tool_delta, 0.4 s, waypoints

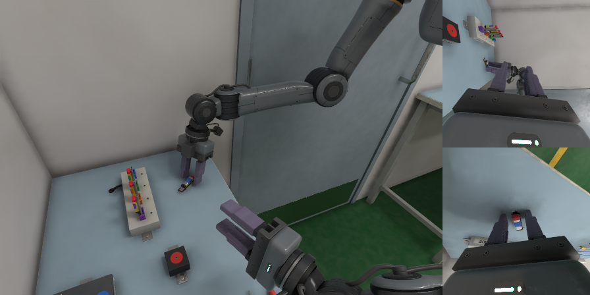R -79 530 544, -15 95 -26, 85 -1 -52, 38. L 19 373 280, -70 1 71, 14 -98 15, 36. Base. Camera 547, 1 61 79, 100 -2 0

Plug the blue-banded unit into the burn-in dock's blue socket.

R500500500500500499472 L500500500 B500501500
